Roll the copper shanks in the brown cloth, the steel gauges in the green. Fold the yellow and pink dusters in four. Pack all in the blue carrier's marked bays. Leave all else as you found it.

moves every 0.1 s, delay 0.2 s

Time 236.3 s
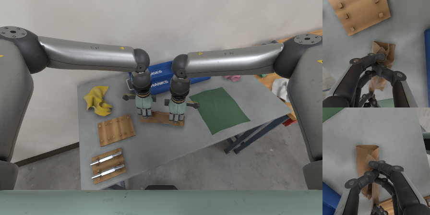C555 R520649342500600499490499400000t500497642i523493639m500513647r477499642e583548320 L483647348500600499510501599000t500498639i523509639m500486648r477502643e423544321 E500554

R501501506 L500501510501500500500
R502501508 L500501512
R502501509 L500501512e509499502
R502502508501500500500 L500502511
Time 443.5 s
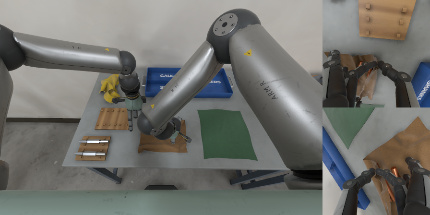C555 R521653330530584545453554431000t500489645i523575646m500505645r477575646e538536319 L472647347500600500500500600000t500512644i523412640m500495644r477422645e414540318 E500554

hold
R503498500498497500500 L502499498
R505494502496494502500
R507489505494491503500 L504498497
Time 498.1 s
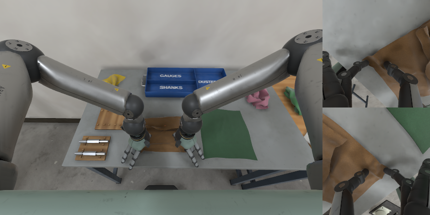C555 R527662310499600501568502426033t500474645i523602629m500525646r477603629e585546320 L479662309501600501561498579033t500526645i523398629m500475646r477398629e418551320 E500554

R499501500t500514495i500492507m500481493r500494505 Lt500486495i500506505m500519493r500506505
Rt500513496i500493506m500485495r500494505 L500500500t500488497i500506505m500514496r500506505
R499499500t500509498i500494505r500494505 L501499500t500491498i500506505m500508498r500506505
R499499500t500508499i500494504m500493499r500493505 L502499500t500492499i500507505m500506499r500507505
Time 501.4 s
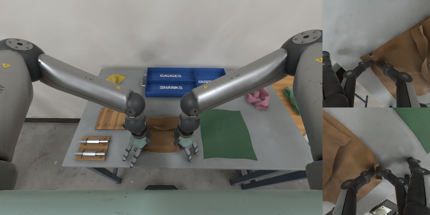C555 R526662312499600501568501426000t500488643i523578645m500506643r477578645e584546320 L480661310501600501561498579012t500516645i523397629m500486647r477397629e419550320 E500554

L495500501
L498501500
hold
L500501499
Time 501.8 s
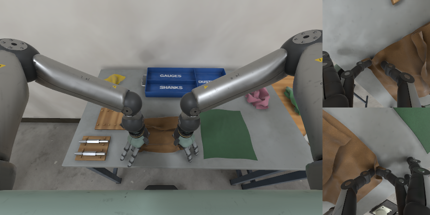C555 R526662312499600501568501426000t500488643i523578645m500506643r477578645e584546320 L478661311501600501561498579021t500520645i523397629m500481647r477397629e416550319 E500554

L500501499
hold
hold
L500497499t500502500m500497500
L500494499t500501500m500498500
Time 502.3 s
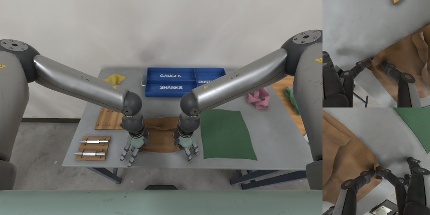C555 R526662312499600501568501426000t500488643i523578645m500506643r477578645e584546320 L478661311501600501561498579023t500521645i523397629m500481647r477397629e416551319 E500554

L500495499500498500500t500502500m500497500
L500498499500496500500m500499500
L499499499500492500500t500502500m500499500
L499499499500488500500
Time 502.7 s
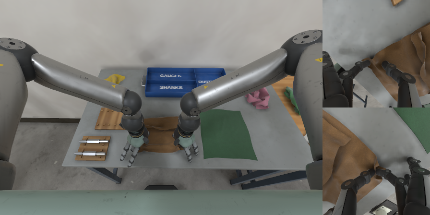C555 R526662312499600501568501426000t500488643i523578645m500506643r477578645e584546320 L478660311501600501559498580027t500523645i523397629m500478647r477397629e416550319 E500554

L499500498500485500500m500499500
L499500497500483500500t500501500
L499499497500482500500e501501499
L499499498500482501500
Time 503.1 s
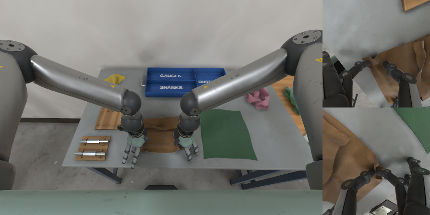C555 R526662312499600501568501426000t500488643i523578645m500506643r477578645e584546320 L477660311501600501542498591029t500524645i523397629m500477647r477397629e415551319 E500554

L499499498500483501500
L499500497500485500500t500501500m500499500
L499500498500489500500
L499499499500494500500
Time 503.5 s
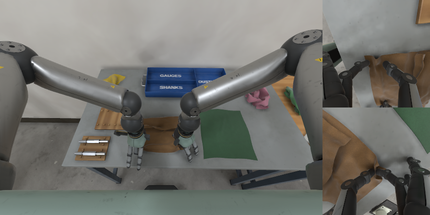C555 R526662312499600501568501426000t500488643i523578645m500506643r477578645e584546320 L477660310500600501517499599030t500525645i523397629m500477647r477397629e415551319 E500554

L500499499500497500500
hold
hold
hold
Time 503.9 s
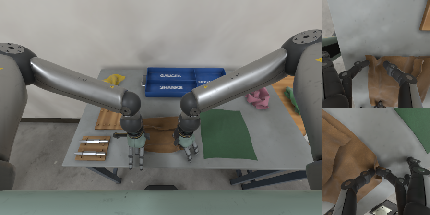C555 R526662312499600501568501426000t500488643i523578645m500506643r477578645e584546320 L477660310500600501508499600031t500525645i523397629m500476647r477397629e414552319 E500554

L499500499
L499501499501500500500
L500502499
L500502499
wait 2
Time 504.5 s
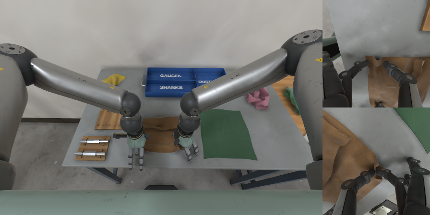C555 R526662312499600501568501426000t500488643i523578645m500506643r477578645e584546320 L476660310500600502508498600031t500525645i523397629m500476647r477397629e414553319 E500554

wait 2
L500500499
L501501499
L501502499
hold
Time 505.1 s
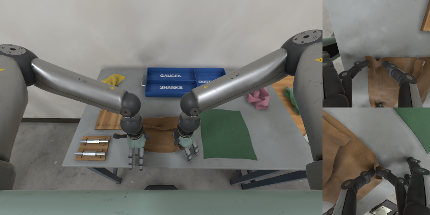C555 R526662312499600501568501426000t500488643i523578645m500506643r477578645e584546320 L476661310500600502508498600031t500525645i523397629m500476647r477397629e414553318 E500554

L500502499500499500500
Lt500500499
L500502499
hold
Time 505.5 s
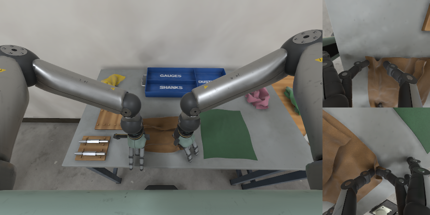C555 R526662312499600501568501426000t500488643i523578645m500506643r477578645e584546320 L476661310500600502507498600031t500525645i523397629m500477646r477397629e414553319 E500554

Lm500499501
Lt500501500
Lm500498501
Lm500499501
Lt500499500m500501500
L500502501t500493498i500502502m500510497r500502502
Lt500488496i500506505m500518494r500505505
L500501501t500486496i500508506m500520493r500508506
Lt500488497i500507505m500515495r500507506
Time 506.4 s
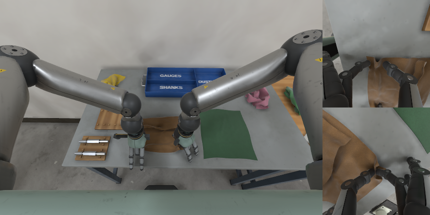C555 R526662312499600501568501426000t500488643i523578645m500506643r477578645e584546320 L476662310500600502507498600023t500523644i523398630m500482644r477398630e414554319 E500554

Lt500490498i500506505m500509497r500506505
L501499500t500492498i500507504m500507498r500507505
Lt500491498i500507504m500508498r500505504
L500500501i500507504m500509497
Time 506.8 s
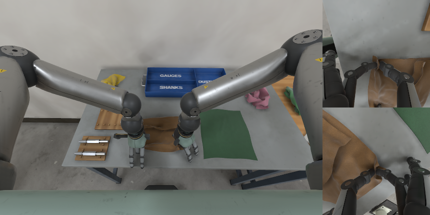C555 R526662312499600501568501426000t500488643i523578645m500506643r477578645e584546320 L477662311500600502507498600000t500513642i523406636m500495640r477406637e414554318 E500554

Lt500491497i500507504m500510497r500503502
L500500501t500490496i500507504m500511496
Li500507504r500502501
L500500501t500489496i500506503m500512495
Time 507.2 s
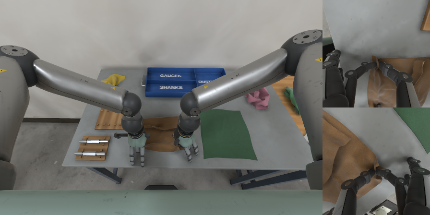C555 R526662312499600501568501426000t500488643i523578645m500506643r477578645e584546320 L477662311500600502507498600000t500512643i523416642m500495642r477411640e414554319 E500554

Lr500501501
Lr500503501
Lr500502501
Lm500513495
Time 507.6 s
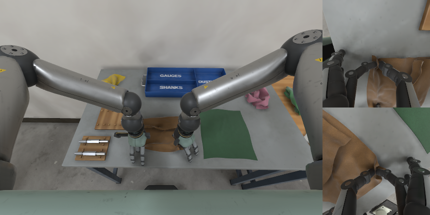C555 R526662312499600501568501426000t500488643i523578645m500506643r477578645e584546320 L477662312500600502507498600000t500512643i523422645m500495642r477413641e414554319 E500554

Lt500489495r500503501
hold
Lt500488495
Lm500513494r500504502
Lr500504502
hold
R500500500
R500496501 L500496501
R500490502 L500489504
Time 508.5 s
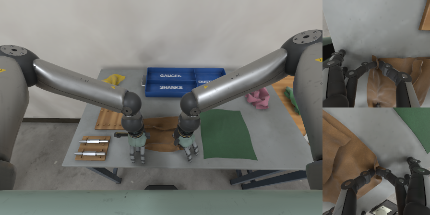C555 R526662312499600501568501426000t500488643i523578645m500506643r477578645e584546320 L477662312500600502507498600000t500512644i523422645m500495643r477422645e414554319 E500554

R500484505501500500500 L500482506
R500479507 L500476508m500514494
R500479508 L500476510500501500500
R500482509 L500480511e499482499
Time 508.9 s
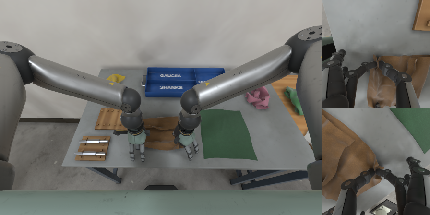C555 R526659313499600501568502426000t500488643i523578645m500506643r477578645e585543319 L477657313500600502507498600000t500512644i523422645m500495643r477422645e413550318 E500554

R500485510 L501482512e498485499
R500486512 L501483514e500488499
R500488513 L500485515t500487494
R500489515 L501486517
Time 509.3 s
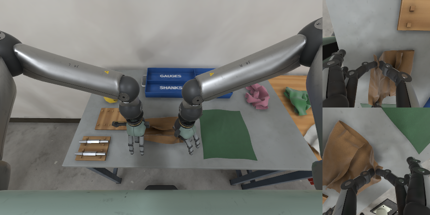C555 R526651318499600502568502426000t500488643i523578645m500506643r477578645e587537318 L477649319500600502508498600000t500513644i523422645m500495643r477422645e412544318 E500554

R500491514499503499500 L501488517499500500500
R500491515499505499500 L501490518498500500500
R500492517498507498500 L501492520498500500500
R500494517498509498500 L501493520497500500500
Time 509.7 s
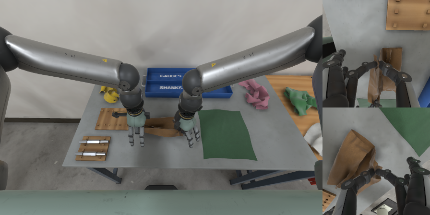C555 R526647324499600501566501425000t500488643i523578645m500506643r477578645e587534318 L477643326500600501508499600000t500513644i523422645m500495643r477422645e412540317 E500554

R500496517498507498500 L501495521
R501498517499504499500 L501498521499500500500
R501501519 L501502523
R502504519 L502505524
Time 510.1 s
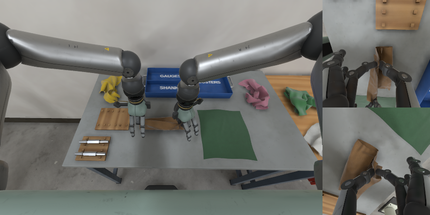C555 R526644332502600497558497418000t500488643i523578645m500506643r477578645e585534318 L478640335500600497508503600000t500513644i523422645m500495643r477422645e414538318 E500554

R501504516 L502506521
R501503512 L501505515
R500502506 L501503508
hold
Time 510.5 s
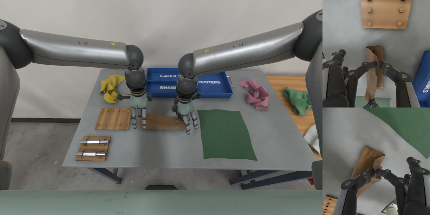C555 R526645340502600497557497418000t500488643i523578645m500506643r477578645e583535319 L478642345500600496508504600000t500513644i523422645m500495643r477422645e418540319 E500554

hold
hold
hold
hold
